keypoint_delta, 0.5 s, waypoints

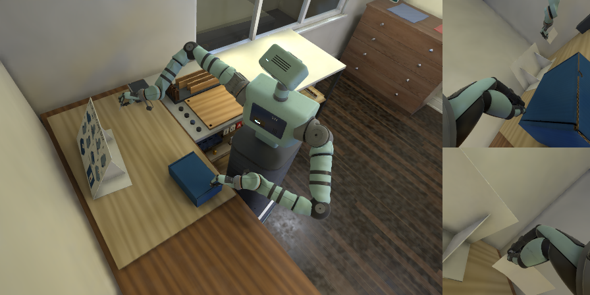R -444 1036 1055, -61 79 -2, -79 -61 -5, 0, tips 12 35 104, 18 42 105, 3 45 105. L 58 1104 626, -56 82 5, 82 57 -7, 0, tips 13 -34 105, 18 -44 106, 3 -42 105. Base. Camera 2050, 7 79 61, 100 -9 0

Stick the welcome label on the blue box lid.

R530495454523508457525510445t504511496i499492496m500496498 L476507523500499511501498513t500496498i500503499m500501498 B500500500
